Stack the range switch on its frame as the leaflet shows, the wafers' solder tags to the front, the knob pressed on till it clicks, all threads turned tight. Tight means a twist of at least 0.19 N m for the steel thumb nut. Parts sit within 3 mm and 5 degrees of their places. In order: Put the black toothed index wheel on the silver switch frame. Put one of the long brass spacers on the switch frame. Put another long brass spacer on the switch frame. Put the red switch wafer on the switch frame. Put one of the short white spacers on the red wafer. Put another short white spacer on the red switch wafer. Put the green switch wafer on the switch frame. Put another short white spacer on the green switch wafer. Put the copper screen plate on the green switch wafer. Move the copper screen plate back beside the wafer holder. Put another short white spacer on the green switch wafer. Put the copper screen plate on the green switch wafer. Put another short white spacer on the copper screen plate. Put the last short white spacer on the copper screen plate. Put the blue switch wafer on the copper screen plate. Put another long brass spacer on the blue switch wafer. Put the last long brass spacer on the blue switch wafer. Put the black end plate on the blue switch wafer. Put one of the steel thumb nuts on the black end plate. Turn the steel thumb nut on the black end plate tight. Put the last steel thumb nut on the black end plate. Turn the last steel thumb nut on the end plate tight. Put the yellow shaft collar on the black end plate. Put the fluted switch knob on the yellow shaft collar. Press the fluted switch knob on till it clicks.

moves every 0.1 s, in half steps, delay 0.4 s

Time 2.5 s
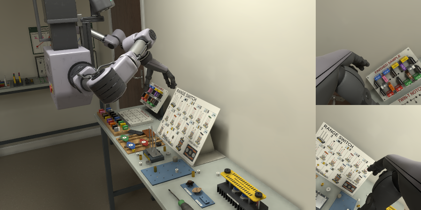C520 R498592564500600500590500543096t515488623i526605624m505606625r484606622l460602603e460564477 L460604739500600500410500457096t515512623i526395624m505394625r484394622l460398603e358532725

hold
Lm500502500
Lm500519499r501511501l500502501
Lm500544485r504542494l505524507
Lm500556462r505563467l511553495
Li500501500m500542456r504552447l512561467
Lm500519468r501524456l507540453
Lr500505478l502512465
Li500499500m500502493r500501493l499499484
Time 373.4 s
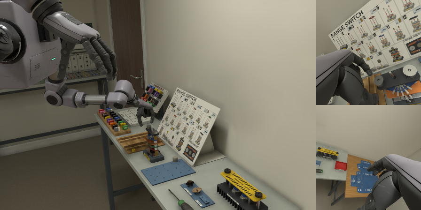C520 R461539415500600500600500492096t515488623i526605624m505606625r484606622l460602603e384510357 L478647599501600502425502433026t515482624i523425625m505457575r489460566l473463559e378602586

hold
hold
L502500490
L502500482
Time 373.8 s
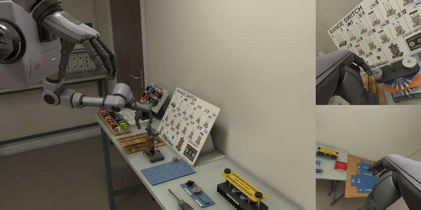C520 R461539414500600500600500492096t515488623i526605624m505606625r484606622l460602603e384510357 L477650599502600502425502433026t515482624i523425625m505457575r489460566l473463559e376601586

L501500477
L501500483
L504500486
L505500488i499506500
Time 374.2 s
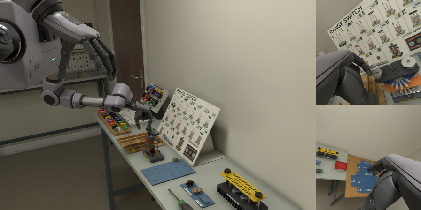C520 R461539415500600500600500492096t515488623i526605624m505606625r484606622l460602603e384510357 L477650598502600502425502433026t515482624i523425625m505457575r489460566l473463559e376601585

Li499508500
L503502492i499510499
Li499512499
Li499513498
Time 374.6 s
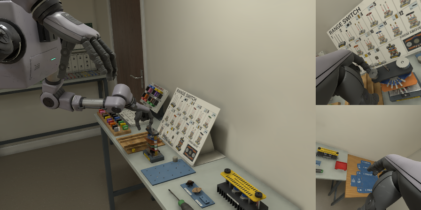C520 R461539415500600500600500492096t515488623i526605624m505606625r484606622l460602603e384510357 L477650595501600502426502433029t515482624i524419626m505457575r489460566l473463559e376603580

Li499513498
Li499514498
Li499515498
Li498516498
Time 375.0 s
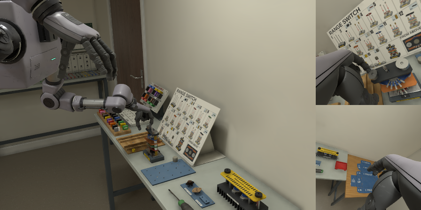C520 R461539415500600500600500492096t515488623i526605624m505606625r484606622l460602603e384510357 L478650595501600502426503433029t515482624i524420626m505457575r489460566l473463559e376604579

L502502487i498517497
L505502485
L505502485i498518497
Li498519497
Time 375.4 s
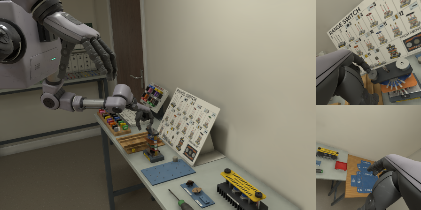C520 R461539415500600500600500492096t515488623i526605624m505606625r484606622l460602603e384510357 L478650595501600503426503433028t515482624i523421626m505457575r489460566l473463559e377604579

L498502489i498520496
L496502490i498521496
hold
Li498522495
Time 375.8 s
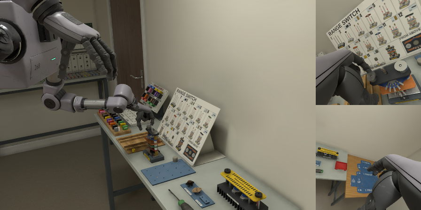C520 R461539415500600500600500492096t515488623i526605624m505606625r484606622l460602603e384510357 L479650595502600502426503433028t515482624i523421626m505457575r489460566l473463559e378604578

L498502489i498523495
L501502486i498524495
L499502484
Li498525494
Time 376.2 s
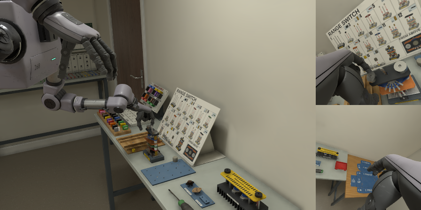C520 R461539415500600500600500492096t515488623i526605624m505606625r484606622l460602603e384510357 L479650594502600502426503433028t515482624i523421626m505457575r489460566l473463559e378605578

hold
Li498525494
Li498525493
Li498526493
